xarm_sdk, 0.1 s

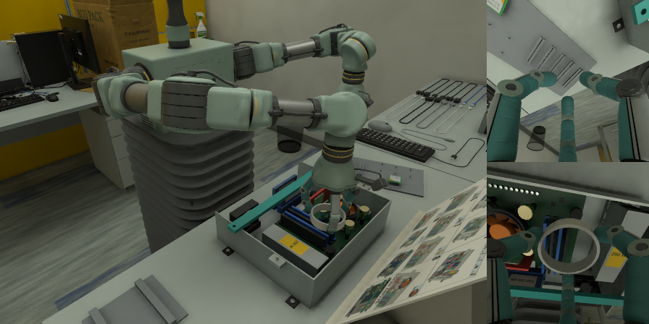R 567 -8 120, 0 0 -100, -34 -94 0, 69, tips 0 -42 146, 37 22 146, -37 21 146. L 402 325 164, 0 0 -100, 1 -100 0, 33, tips 0 25 146, 21 -13 146, -21 -13 146. Base. Camera 840 -520 587, -63 59 -51, 69 72 -2
right.set_servo_cartesian([566.9, -8.3, 119.6, -179.9, -0.3, -20.0])
right.set_gripper_position(415)
right.move_thumb(0.0, -41.8, 146.3)
right.move_index(37.5, 21.8, 146.4)
right.move_middle(-37.1, 21.5, 146.4)
left.set_servo_cartesian([401.5, 325.3, 164.4, 180.0, 0.1, 0.4])
left.set_gripper_position(200)
left.move_thumb(0.0, 25.2, 146.2)
left.move_index(21.0, -12.6, 146.2)
left.move_middle(-21.0, -12.6, 146.2)
base.move(0.0, 0.0, 0.0)

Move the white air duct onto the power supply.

right.set_servo_cartesian([574.8, -58.8, 119.3, -180.0, 0.3, -8.7])
right.set_gripper_position(325)
right.move_thumb(0.0, -24.4, 141.8)
right.move_index(15.7, 9.3, 139.9)
right.move_middle(-15.4, 9.1, 139.9)
left.set_servo_cartesian([423.6, 291.9, 158.9, 179.9, 0.2, 2.6])
left.set_gripper_position(203)
left.move_thumb(0.0, 25.3, 146.2)
left.move_index(21.3, -12.8, 146.4)
left.move_middle(-21.3, -12.8, 146.4)
base.move(-0.1, 0.0, 0.0)
